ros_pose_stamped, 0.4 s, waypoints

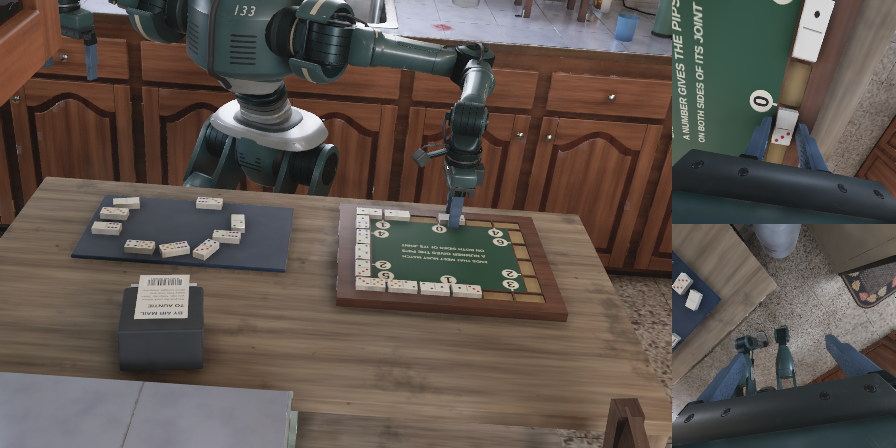R 364 -203 1063, 0 0 -100, 0 -100 0, 110. L 162 586 881, -4 -2 -100, -88 -47 4, 35. Base. Camera 1523 1001 1647, -78 -38 -50, -48 88 7
right_pose: {position: {x: 0.3637, y: -0.2029, z: 1.0626}, orientation: {x: -1.000, y: 0.000, z: 0.000, w: 0.001}}
right_gripper: {position: 0.1100}
left_pose: {position: {x: 0.1618, y: 0.5856, z: 0.8811}, orientation: {x: 0.858, y: -0.514, z: -0.012, w: 0.016}}
left_gripper: {position: 0.0348}
base: {forward: 0.0000, left: 0.0000, turn_left: 0.000}

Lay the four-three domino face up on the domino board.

right_pose: {position: {x: 0.3639, y: -0.2027, z: 1.0624}, orientation: {x: -1.000, y: 0.000, z: 0.000, w: 0.000}}
left_pose: {position: {x: 0.1623, y: 0.5847, z: 0.8911}, orientation: {x: 0.858, y: -0.514, z: -0.012, w: 0.017}}
